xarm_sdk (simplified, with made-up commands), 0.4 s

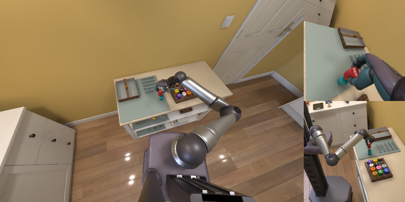R 513 106 132, 0 1 -100, 45 89 0, 27, tips 14 25 124, 23 67 126, 4 66 125, -10 43 56, -22 42 51. Base. Camera 10 156 812, 51 2 -86, 4 -100 0
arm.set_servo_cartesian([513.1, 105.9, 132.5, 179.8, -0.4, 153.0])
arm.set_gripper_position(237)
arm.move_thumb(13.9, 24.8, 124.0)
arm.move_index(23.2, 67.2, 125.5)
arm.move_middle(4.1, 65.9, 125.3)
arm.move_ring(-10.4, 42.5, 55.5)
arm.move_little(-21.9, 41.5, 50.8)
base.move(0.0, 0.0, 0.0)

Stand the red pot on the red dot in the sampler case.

arm.set_servo_cartesian([581.7, 12.1, 132.4, 180.0, -0.1, 153.3])
arm.set_gripper_position(107)
arm.move_thumb(18.7, 65.8, 106.1)
arm.move_index(20.3, 44.2, 117.4)
arm.move_middle(4.9, 45.3, 116.0)
arm.move_ring(-10.1, 42.5, 55.5)
arm.move_little(-21.3, 41.1, 51.6)
base.move(-0.1, -0.1, 0.0)
